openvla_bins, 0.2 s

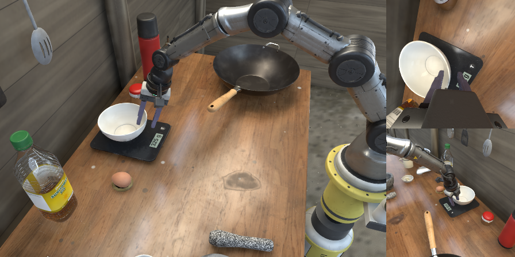R -146 -20 939, -32 68 66, 95 21 24, 34. Camera 707, 0 -72 -70

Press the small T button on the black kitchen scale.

128 128 128 128 128 128 118
